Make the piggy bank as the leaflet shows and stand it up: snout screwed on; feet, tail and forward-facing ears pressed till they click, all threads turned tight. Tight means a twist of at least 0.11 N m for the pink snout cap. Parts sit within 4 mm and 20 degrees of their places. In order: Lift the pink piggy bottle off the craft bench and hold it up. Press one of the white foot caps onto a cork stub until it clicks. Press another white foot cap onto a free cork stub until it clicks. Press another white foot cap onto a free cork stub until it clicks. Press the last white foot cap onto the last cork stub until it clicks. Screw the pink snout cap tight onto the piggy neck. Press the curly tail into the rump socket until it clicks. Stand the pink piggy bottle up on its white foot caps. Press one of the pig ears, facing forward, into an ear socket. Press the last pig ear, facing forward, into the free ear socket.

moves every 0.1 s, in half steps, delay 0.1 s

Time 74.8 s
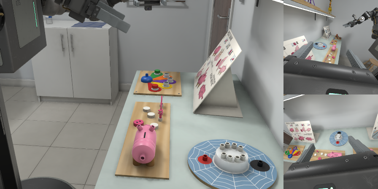C524 R491529422586550515516502401110e394468369 L512533571515507401401503486110e439549646

hold
B501500495
B502500483
B504500466
R500502496e495488510 L501500494 B506500450
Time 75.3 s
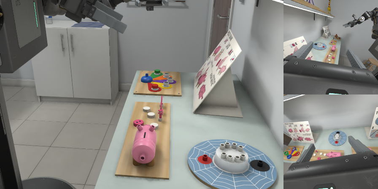C524 R489529418586550512512502401110e391468368 L515534567511507401401503489110e442549645

R498502494e491482515 B508500440
Re494486513 L501500494 B509499434
R499498498 B509499434
B508500440
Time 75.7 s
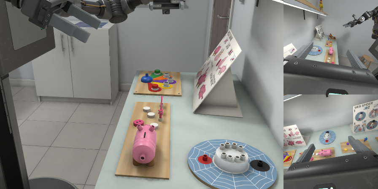C524 R474529396587550495493503400110e369466368 L527534537492507401400503508110e469549629

B506500449
B505500460
R499500503e504504495 B503500477
R502500503e505508492 L500500504
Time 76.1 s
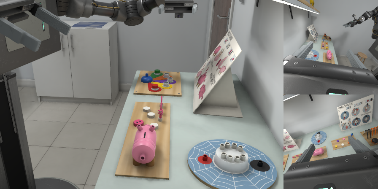C524 R460529381585550483479503402110e350466370 L533533513478507403402503522110e490549611

R503500505e504518483 L500500507
hold
hold
R499500498
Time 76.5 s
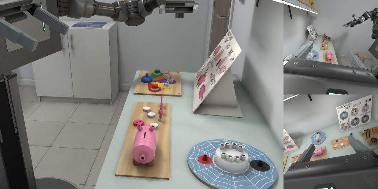C524 R460529382585550483479502402110e349468367 L533533513478507403403503522110e491549610

hold
hold
R498506501504494500500 L496510500506500506500
R497514499511488498482 L491524496516500514460
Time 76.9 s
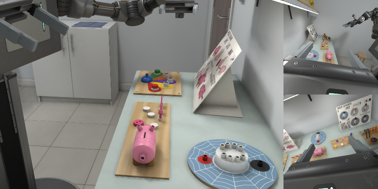C524 R460529382585550483479503402110e349468367 L533534513478507403403503522110e491549610

R495528496521476499500 L482544490532498525460
R494538494529464498500 L475564487546494535460
R491546496536456496500 L470580486556490540460
R491548501537452495500e469674451 L466590488562486541465e514472489
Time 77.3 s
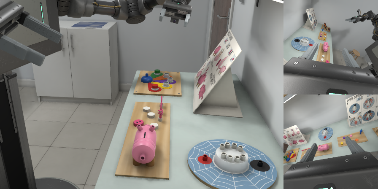C524 R458536381587549509499519402092e341490355 L529545512477527406404477517073e492546609

R492548505539450494500e487622475 L469592492561482537500e513460494
R491548508540450496500 L469596496563478531500e511458488
R486548504540448496500 L466598495564472523500e514458481
R482554497543444496500 L464604492567464516500e521454473
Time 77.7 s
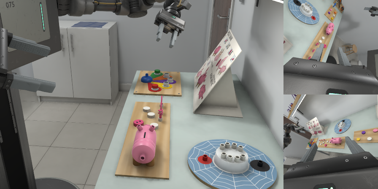C524 R456547382574535557538548421092e339522347 L521567510480565427414452481045e495537606

R480556494543444496500 L465608489568456509500e525452461
R481554496543444496500 L466612491564450500500e528458447
R490550506534446497500 L467612493556450491500e531462430
R506544525518454495500 L471604495546452483500e533468415
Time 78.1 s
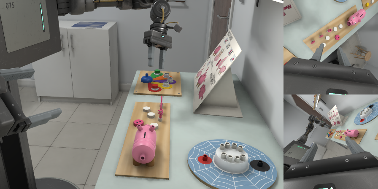C524 R453557380549513586563563454092e349543345 L514588508496589455427467440045e499530599

R522542543500460493500 L473602496538456478500e534470400
R543548563477466491500 L477600498528462477500e528488395
R562550579461468487500 L482594497519470478500e522512401
R573556589450470485500 L490572499510482486500
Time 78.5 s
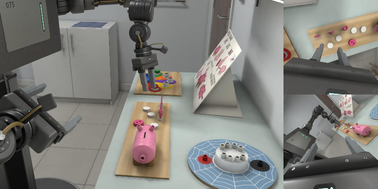C524 R459567391524516596577557471092e374548345 L509609507520596481447495416045e506525579

R577556591447474484500 L497546502504492495500
R579556594446474482500 L498522504
R578556593445474481500
R579556587446476482500
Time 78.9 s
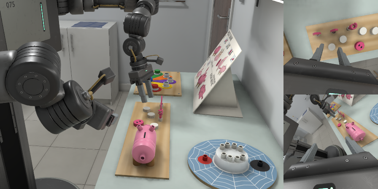C524 R476579410509548587589536471092e402542350 L508618507525596486451500413045e507530571

R581556586446476482500
R584554587448474481500e625456584
R582554583448474481500
R572556572454480484500
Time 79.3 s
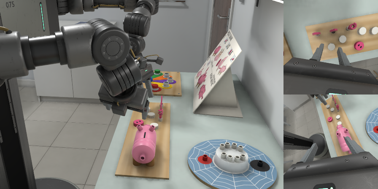C524 R493591428503577564597513479092e428535365 L508618507525596486451500413045e507530571

R559556559463484486500
R539546539475488490500 L499498498502500499500
R523534521484494494500
R510518508
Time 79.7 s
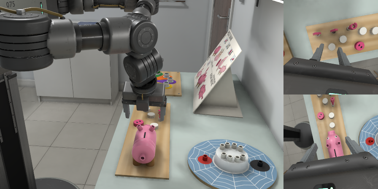C524 R504602439504590543599501489092e445531383 L508618507525596486451500413045e507530570

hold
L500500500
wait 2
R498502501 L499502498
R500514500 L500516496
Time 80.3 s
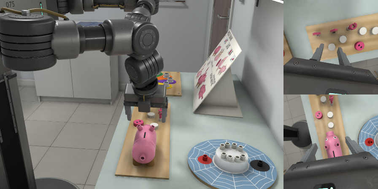C524 R505603440505591542599500489092e447531385 L508618507525596486451500413045e507530570

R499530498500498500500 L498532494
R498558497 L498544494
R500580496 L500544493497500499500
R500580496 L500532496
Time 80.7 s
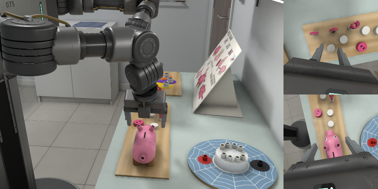C524 R505612439504591542599500490092e447538386 L508625505525596486451500413045e507537569

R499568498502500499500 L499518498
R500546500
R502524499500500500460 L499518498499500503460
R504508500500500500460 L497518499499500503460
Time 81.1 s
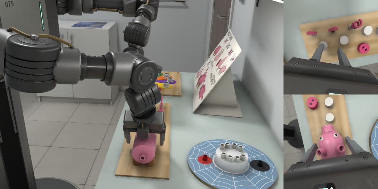C524 R504624439504590542599500490092e447544387 L508626505527595486452501412046e507537568

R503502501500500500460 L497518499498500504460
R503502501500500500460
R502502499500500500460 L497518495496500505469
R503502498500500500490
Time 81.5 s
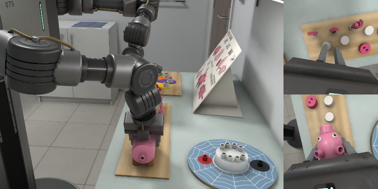C524 R504625439505590542600500490065e447544387 L508626506527595487452502412016e507537568

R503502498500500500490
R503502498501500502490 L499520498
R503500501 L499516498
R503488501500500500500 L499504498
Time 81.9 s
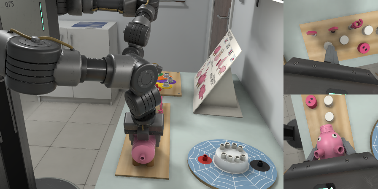C524 R504625439504590542600500490065e447544387 L508626505526595486452501412000e507537568

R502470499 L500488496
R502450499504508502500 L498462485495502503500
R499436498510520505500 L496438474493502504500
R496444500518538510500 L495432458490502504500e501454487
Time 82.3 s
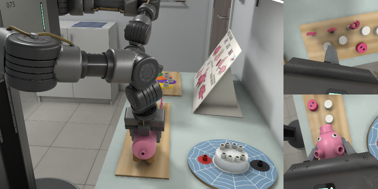C524 R505619439505590543599501488065e446541386 L508623504525596485451499413000e508535568

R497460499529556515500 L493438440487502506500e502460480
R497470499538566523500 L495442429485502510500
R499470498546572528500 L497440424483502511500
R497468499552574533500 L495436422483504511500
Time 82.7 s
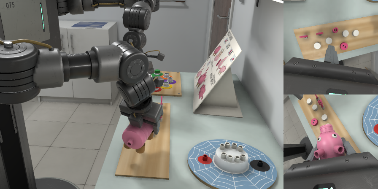C524 R504609439514581556587517454065e438545376 L506609492520595476450489414000e508526565

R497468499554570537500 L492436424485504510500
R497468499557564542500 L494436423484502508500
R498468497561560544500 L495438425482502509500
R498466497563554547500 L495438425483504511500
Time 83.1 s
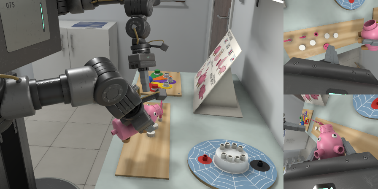C524 R504602439528561574546558433065e425559368 L505596476513593465450476417000e508521559

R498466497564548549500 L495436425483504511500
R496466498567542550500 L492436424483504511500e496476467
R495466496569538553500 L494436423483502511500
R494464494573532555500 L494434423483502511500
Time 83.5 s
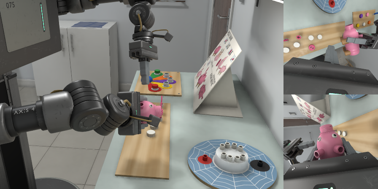C524 R503595438540536584498592462065e414572366 L504582460504588454450462422000e507517553

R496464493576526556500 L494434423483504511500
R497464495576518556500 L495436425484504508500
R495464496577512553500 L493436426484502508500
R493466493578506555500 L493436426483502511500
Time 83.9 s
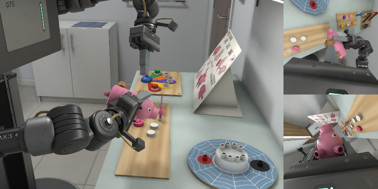C524 R502587436548507587457589517065e405585370 L503569444497583444452449428000e505513544

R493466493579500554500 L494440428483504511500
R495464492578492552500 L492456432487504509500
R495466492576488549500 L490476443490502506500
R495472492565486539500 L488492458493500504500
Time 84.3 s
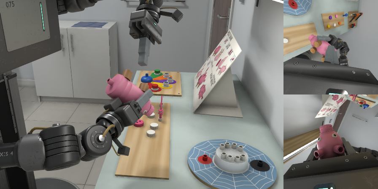C524 R501580434552477582430543557065e400598380 L501557428490575435454439436000e503511535

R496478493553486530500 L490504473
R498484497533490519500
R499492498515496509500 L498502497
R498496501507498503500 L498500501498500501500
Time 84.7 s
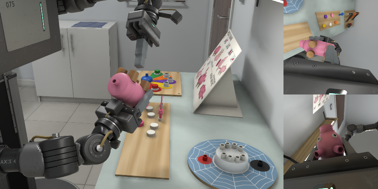C524 R500575433553458574419501558065e398606390 L499556422488573433456436437000e502512530

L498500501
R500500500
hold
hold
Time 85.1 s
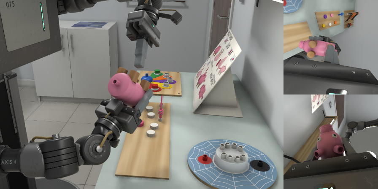C524 R500575433552457574418499558065e398606390 L499556422488573433456435438000e502513530

hold
L500504512502500499500
L503510527505500497540
L507520552510498494540
L511530576512496490540
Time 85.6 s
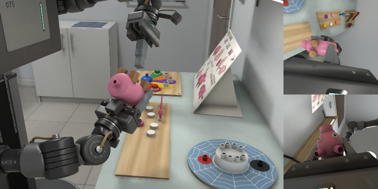C524 R500575432552457574418499558065e398606390 L500557424488574434455437437000e502513532

L513538598516496488532
L514542612520496487500e512490575
L516544618520496487500e507486571
L514546619522496486500
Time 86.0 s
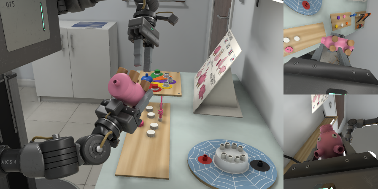C524 R500575433552457574418499558065e398606390 L502565444497582442452448429045e505512545

L514552619523494488500
L515556616523494488500
L514564607523496488500
L514574600522496486500
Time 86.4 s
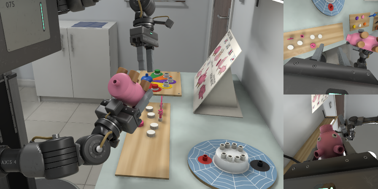C524 R500575433552457574418499558065e398606390 L505575468507589456451464420045e506512560

L513582594522496486500
L511586592523496488500
L512590590523496488500e501514523
L512590585521496489500e500512514
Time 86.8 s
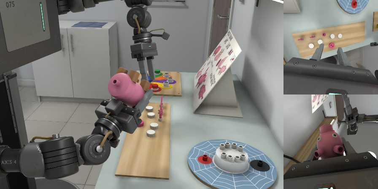C524 R500575433552457574418499558065e398606390 L508592489517594471451483415045e507518568

L508592573518496491500e502530511
L507590555513498491500
L505574535508498495500
L502548518505498497500
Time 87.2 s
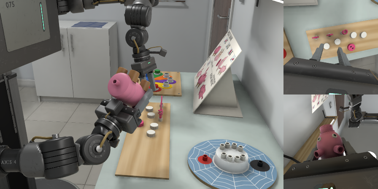C524 R500575433552457574418499558065e398606390 L510612504525595483452497412045e507524571

L500522507
hold
hold
hold
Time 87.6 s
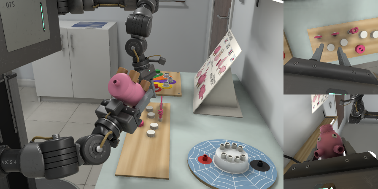C524 R500575433552457574418499558065e398606390 L511618507526595486453500412045e507529571

hold
L498516497
L497532495
L498544497
L501542497
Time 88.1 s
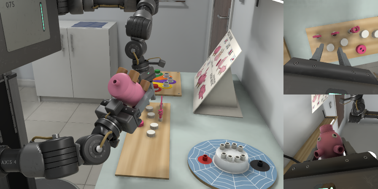C524 R500575433552457574418499558065e398606390 L510622506526595486453500412045e507531570

L499530498
L499514498500500500460
L499504498500500500460
L500500500500500500460
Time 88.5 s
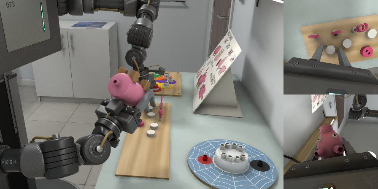C524 R500575433552457574418499558065e398606390 L510628506526595486453500412045e507536569

L500500500500500500469
L500498500
L499484498
L498468497498502501500
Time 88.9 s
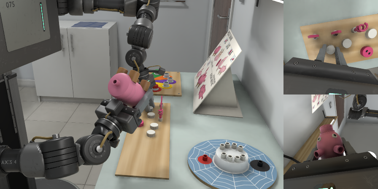C524 R500575433552457574418499558065e398606390 L510628506526595486453500412029e507536569

L496448483497502502500
L497432466493502504500e502450489
L495422439488502508500e502448477
L491424418485502510500e501454471
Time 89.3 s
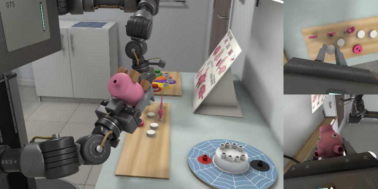C524 R500575433552457574418500558065e398606390 L510618502524595483452497412029e508529568

L489422405481504512500
L489416398478506514500
L490412395478504514500
L489414393478504514500
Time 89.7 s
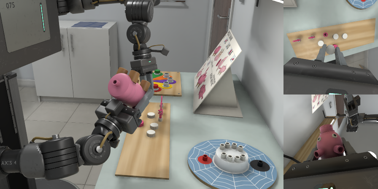C524 R500575432553457574418499558065e398606390 L508601483516594470450481415029e508520562

L487414394478504514500
L487414394477504512500
L488414396477506512500
L490412395478506514500e490472447
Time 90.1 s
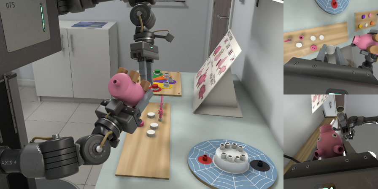C524 R500575433552457574418499558065e398606390 L505583461505589455451463421029e507515552

L488412396480504513500
L487412394480504513500
L486424400480504513500
L488438410481504512500
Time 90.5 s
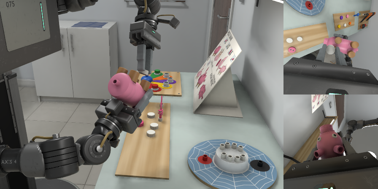C524 R500575433552457574418500558065e398606390 L503564438495582443453447429029e504509540

L485462429485502507500
L486486448490502504500
L491500470
L495504489498500501500
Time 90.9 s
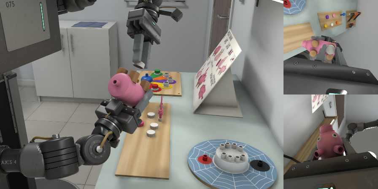C524 R500575433552457574418499558065e398606390 L500556422488575435454438436029e501509529

hold
hold
hold
hold
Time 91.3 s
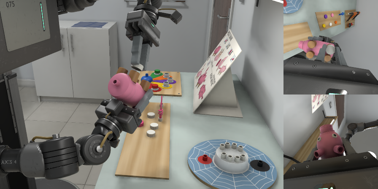C524 R500575433552457574418499558065e398606390 L499556421488574434455437437029e501510528

hold
L497504499
L496510498498500501500
L494514494
L492516491497500499500
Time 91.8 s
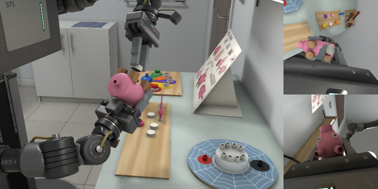C524 R500575433552457574418499558065e398606390 L499557421488574434455437437029e501510528

R501498502496500500500 L491516489
R503496505492498503500 L492516491500500500500
R504492510489498505500 L492514491
R507488515487498506500 L489518490
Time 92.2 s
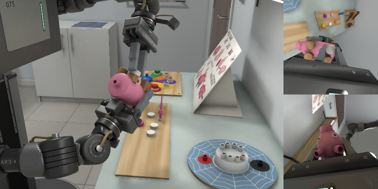C524 R500575432553459574418500558065e398605389 L498560419488573433455436438029e501513527

R508486516484496505500 L488520489
R508484516486496504500
hold
R505486516492498503500 L488518493
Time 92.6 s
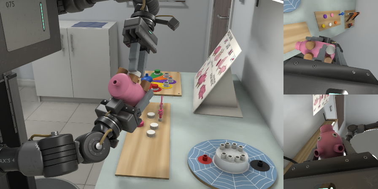C524 R500575432553462576418500558065e398604388 L498560418489573433455436437029e501513527

R503488512497498499500 L492512498
R502492506502498496500 L496504500
R501496502505500497500 L499500503
R499498498505500497500 L500498504
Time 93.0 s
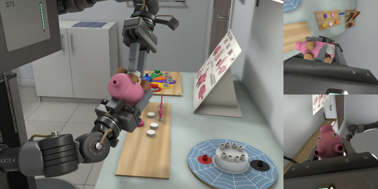C524 R500575433553460575418500558065e398605389 L497560419489574434455437437029e501512527

R499500498503500498500 L500496504
hold
hold
hold
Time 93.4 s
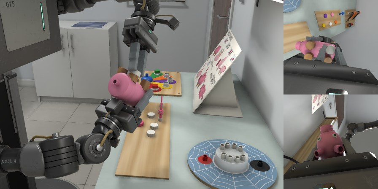C524 R500575433553458574418500558065e398605390 L497560419488574433455436438029e501513527

L499498503500500500516
hold
hold
hold
hold
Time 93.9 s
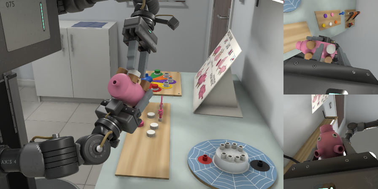C524 R500575433552458574418500558065e398606390 L497560419488574433455436438045e501513527

hold
L503494505
L509488513
L516490528502502496500
L523502547505504490500
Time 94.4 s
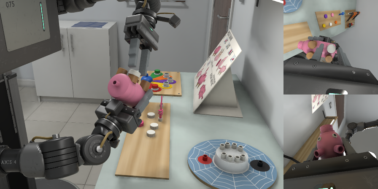C524 R500575433552458574418500558065e398606390 L499558421488574434454437437045e501512529

L529524567510506482500
L532554584515508476500e513494554
L536574593518510472500e512498556
L537584600521512470500e512506556
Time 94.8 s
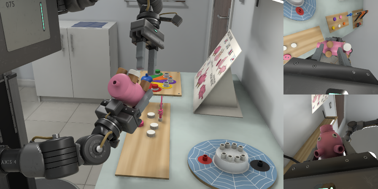C524 R500575433552458574418500558065e398606390 L505566436497580440443449435045e503510538

L536588598524514471500
L529592586524514471500
L516600566525514472500
L504610543526514474500
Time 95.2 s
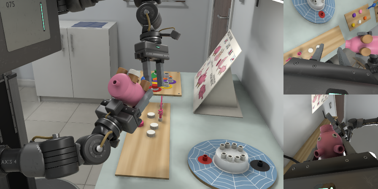C524 R500575433552458574418500558065e398606390 L512585455510588454428474435045e506513547

L494618520523514476500
L489622505519510481500
L487608499515508486500e494554449
L492578498509506492500e494536461
